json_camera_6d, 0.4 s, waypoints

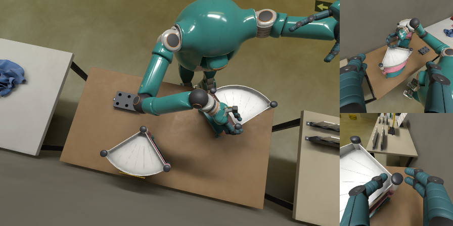R 286 49 809, 78 43 46, -24 88 -42, 37, tips 0 -28 146, 12 26 146, -12 26 147. L 463 -231 632, -60 66 45, -67 -72 17, 126, tips 0 75 145, 12 -74 147, -12 -74 147. Base. Camera 1208, -1 -22 -98
{"right": {"position": [0.286, 0.049, 0.809], "rotation": [0.582, -0.215, -0.784, -0.239, 0.877, -0.418], "gripper": 0.037, "thumb": [0.000, -0.028, 0.146], "index": [0.012, 0.026, 0.146], "middle": [-0.012, 0.026, 0.147]}, "left": {"position": [0.463, -0.231, 0.632], "rotation": [-0.437, 0.202, -0.877, -0.670, -0.723, 0.168], "gripper": 0.126, "thumb": [0.000, 0.075, 0.145], "index": [0.012, -0.074, 0.147], "middle": [-0.012, -0.074, 0.147]}, "base": [0.000, 0.000, 0.000]}

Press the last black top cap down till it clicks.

{"right": {"position": [0.286, 0.050, 0.815], "rotation": [0.581, -0.216, -0.784, -0.237, 0.877, -0.417], "gripper": 0.036, "thumb": [0.000, -0.027, 0.146], "index": [0.012, 0.026, 0.146], "middle": [-0.012, 0.027, 0.147]}, "left": {"position": [0.463, -0.231, 0.632], "rotation": [-0.444, 0.194, -0.875, -0.664, -0.727, 0.176], "gripper": 0.126, "thumb": [0.000, 0.075, 0.145], "index": [0.012, -0.074, 0.147], "middle": [-0.012, -0.074, 0.147]}, "base": [0.000, 0.000, 0.000]}
